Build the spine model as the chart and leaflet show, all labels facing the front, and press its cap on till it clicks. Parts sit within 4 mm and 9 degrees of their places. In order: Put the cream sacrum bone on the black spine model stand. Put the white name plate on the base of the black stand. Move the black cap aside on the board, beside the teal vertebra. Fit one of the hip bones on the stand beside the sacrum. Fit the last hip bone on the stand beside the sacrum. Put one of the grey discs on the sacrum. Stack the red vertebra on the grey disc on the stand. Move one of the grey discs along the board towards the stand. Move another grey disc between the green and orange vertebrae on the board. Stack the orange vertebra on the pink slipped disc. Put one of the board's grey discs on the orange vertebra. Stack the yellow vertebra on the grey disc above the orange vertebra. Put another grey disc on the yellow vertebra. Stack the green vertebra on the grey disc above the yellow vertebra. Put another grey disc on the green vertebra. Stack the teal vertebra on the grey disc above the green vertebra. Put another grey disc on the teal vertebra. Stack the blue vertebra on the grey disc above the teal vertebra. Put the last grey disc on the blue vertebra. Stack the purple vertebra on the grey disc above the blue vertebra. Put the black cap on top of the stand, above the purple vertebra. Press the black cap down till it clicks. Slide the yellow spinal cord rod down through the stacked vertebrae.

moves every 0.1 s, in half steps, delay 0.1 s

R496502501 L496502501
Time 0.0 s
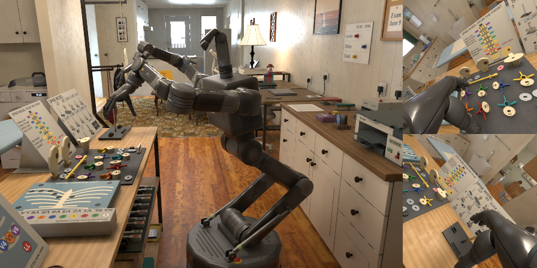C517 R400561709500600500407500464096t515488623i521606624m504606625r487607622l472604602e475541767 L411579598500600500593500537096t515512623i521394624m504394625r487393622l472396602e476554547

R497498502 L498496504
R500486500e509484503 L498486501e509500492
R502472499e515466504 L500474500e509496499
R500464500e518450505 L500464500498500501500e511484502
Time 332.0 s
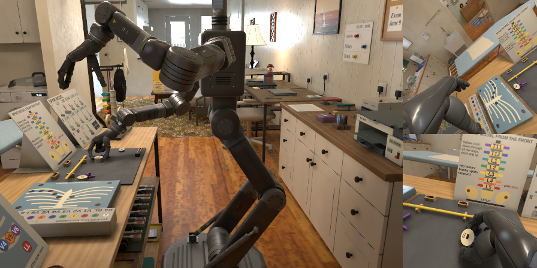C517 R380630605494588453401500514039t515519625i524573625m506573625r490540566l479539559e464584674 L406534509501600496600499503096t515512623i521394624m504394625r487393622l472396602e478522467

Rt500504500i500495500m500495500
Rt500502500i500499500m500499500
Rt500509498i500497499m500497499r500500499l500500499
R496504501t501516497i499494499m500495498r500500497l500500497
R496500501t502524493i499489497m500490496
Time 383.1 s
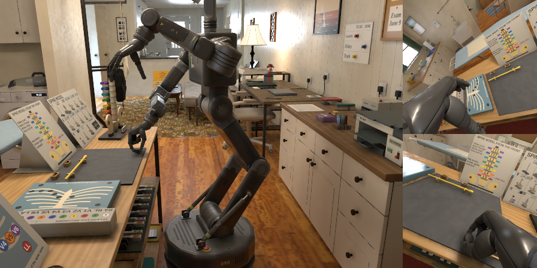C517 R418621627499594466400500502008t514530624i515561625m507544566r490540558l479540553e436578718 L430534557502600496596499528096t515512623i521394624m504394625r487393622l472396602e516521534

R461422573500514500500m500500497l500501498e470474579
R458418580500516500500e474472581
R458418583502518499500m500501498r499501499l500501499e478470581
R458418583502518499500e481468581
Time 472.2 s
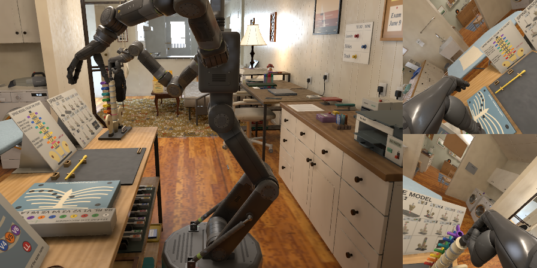C517 R371549725466594507418466546000t521544580i517548624m506544574r490540566l477539560e458568722 L401535541500600496600500498096t515512623i521394624m504394625r487393622l472396602e484473502

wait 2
R494518502i501500500
R494522502i500501500
R494524502i500499500
R492526503i499500500
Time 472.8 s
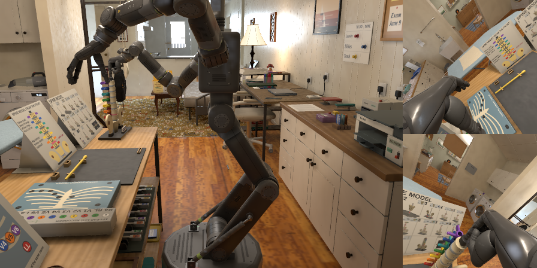C517 R372549725465594508418466546000t521544580i517549625m506544574r490540566l477539560e458568722 L401535540500600496600500498096t515512623i521394624m504394625r487393622l472396602e484473502

Ri499501500
Ri500499500
hold
Ri500498499
hold
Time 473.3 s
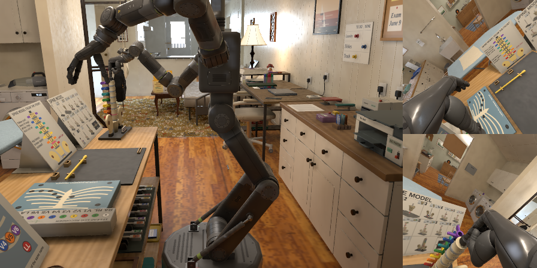C517 R371549725465593508418466546000t521544580i517548625m506544574r490540566l477539560e458568722 L401535540500600496600500498096t515512623i521394624m504394625r487393622l472396602e483473502

Ri500498499
Ri500501500
R494520502i500502501
R494512502
R492498503
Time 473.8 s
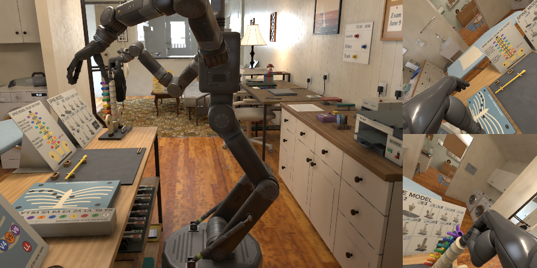C517 R372549725466594508418467546000t521544580i517549625m506544574r490540566l477539560e458568722 L401535541500600496600500498096t515512623i521394624m504394625r487393622l472396602e483473502

R492484506495498496500i500497499
R492478506483498497500i500497499
R496484508471498493500i500498499
R496488508459496490500
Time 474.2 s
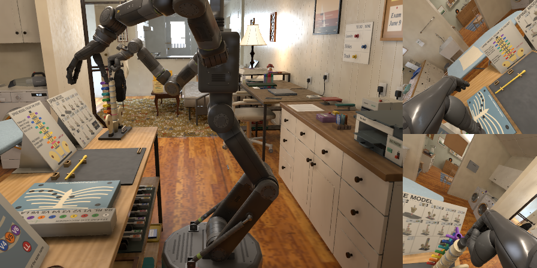C517 R371545726469595497416475548000t521544580i517547624m506544574r490540566l477539560e454565722 L401535541500600496600500498096t515512623i521394624m504394625r487393622l472396602e484473502

R494490509453494489500i500501500
R491492508459494490500
R490494507467494491500i500502501
R492496506477496494500
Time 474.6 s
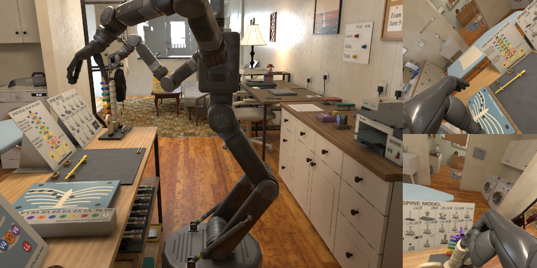C517 R371543726477592468413496549000t521544580i518546624m506544574r490540566l477539560e449560721 L401535541500600496600500498096t515512623i521394624m504394625r487393622l472396602e484473502

R493498505486498497500
R495500503493500497500
hold
R494502502
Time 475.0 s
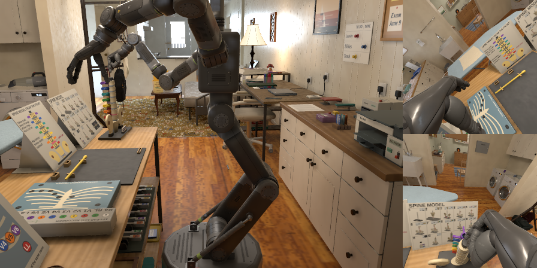C517 R371542726479590462412501548000t521544581i518547624m506544574r490540566l477539560e448559721 L401535541500600496600500498096t515512623i521394624m504394625r487393622l472396602e484473502

R494502502498500501500
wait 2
Ri499501500
Rt500500508i498509503
Rt498492529i497528505
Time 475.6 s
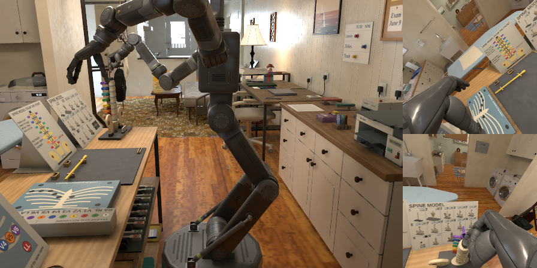C517 R371542726479590461412500548000t521544585i517551625m506544574r490540566l477539560e448559721 L401535541500600496600500498096t515512623i521394624m504394625r487393622l472396602e484473502

Rt496468543i497543503l501500500
Rt495449534i499549497
Rt496454516i500535495
Rt499471500l501500500
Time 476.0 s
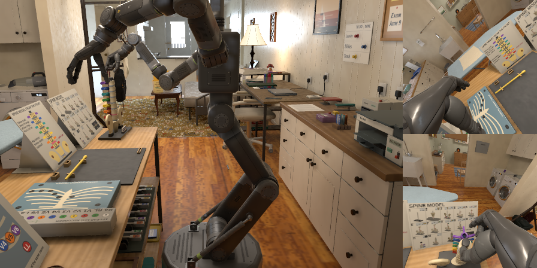C517 R371542726479590461412500548062t515495625i515600625m506544574r490540566l478539560e448559721 L401535541500600496600500498096t515512623i521394624m504394625r487393622l472396602e484473502

Rt499488498
hold
hold
R491504501t500507501i500497501
R491506501t500512501i500492501
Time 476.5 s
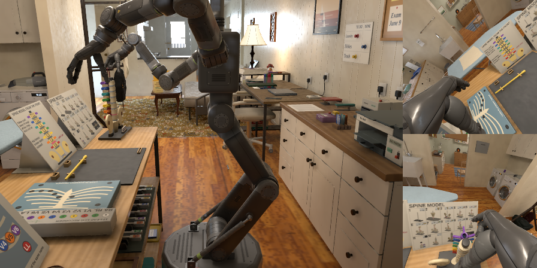C517 R371542726479590461412500548071t515488623i515605624m506544574r490540566l479539560e448559721 L401535541500600496600500498096t515512623i521394624m504394625r487393622l472396602e484473502

R494508502t500515501i500489502
R494508502t500512500i500488500
R494508502t500512500i500488500
R494510502t500513500i500489500
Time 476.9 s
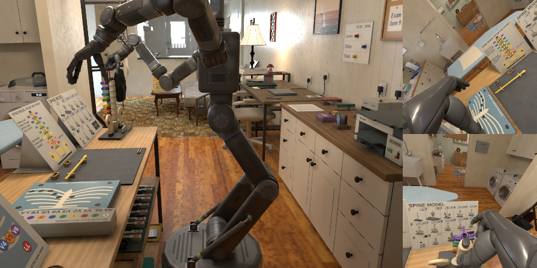C517 R371544726479590461412500548046t515506624i515590625m506544574r490540566l479539560e448560721 L401535541500600496600500498096t515512623i521394624m504394625r487393622l472396602e484473502

R494510502t500514500i500488500
R494508502t500512500i500488500
R494508502t500508500i500488500
R494510502t500500499i500497500
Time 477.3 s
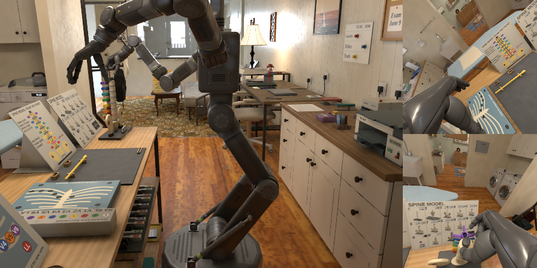C517 R371545726479590461412500548026t515520624i515577625m506544574r490540566l479539560e449561720 L401535541500600496600500498096t515512623i521394624m504394625r487393622l472396602e484473502

R494510502t501508498i501491498m500500498r500501498l500501498
R494512502t500501500i500497500m500500501r500501500l500501500
R494512502t501504500i501493499m500500499r500500499
R494512502t500498501i500501501m500500501r500500501l500500501
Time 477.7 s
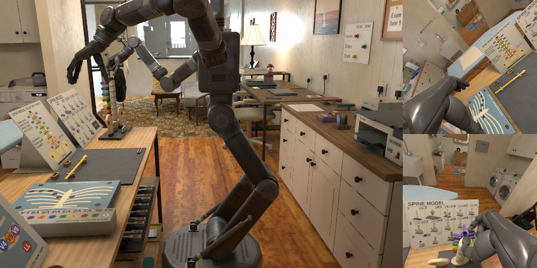C517 R371547726479590461412500548018t515524624i515570625m506543574r490541566l479540559e450562720 L401535541500600496600500498096t515512623i521394624m504394625r487393622l472396602e484473502

R494510502t500504499i500495499
R494512502t499499501i499502501
R494512502
R494512502t500497501
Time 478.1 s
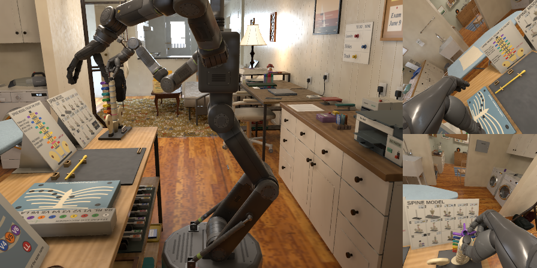C517 R371549726479590461412500548016t515525624i515569625m506543574r490540566l478539560e451563720 L401535541500600496600500498096t515512623i521394624m504394625r487393622l472396602e484473502

R494512502t500499500
R494512502
R494510502
R494510502
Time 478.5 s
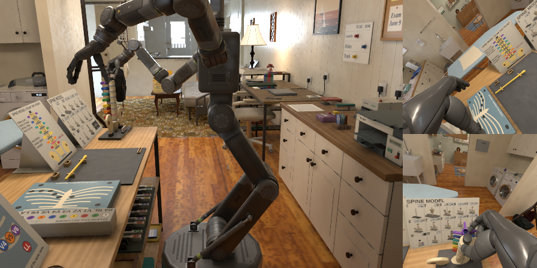C517 R371551726479590461412500548019t515523625i515571626m506543574r490540566l478539560e452564720 L401535541500600496600500498096t515512623i521394624m504394625r487393622l472396602e484473502

hold
hold
hold
Rt500506500i500493500
hold
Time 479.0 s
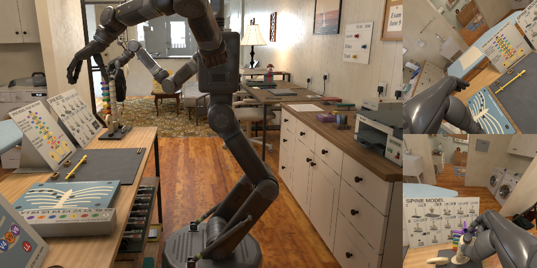C517 R371552726479590461412500548019t515523625i515570626m506543574r490540566l478539560e452564720 L401535541500600496600500498096t515512623i521394624m504394625r487393622l472396602e484473502

R492502503i500493500
Rt500505500i500495500
Rt500501500i500496499
Rt501509498i502489497m500500499r500500499l501500499
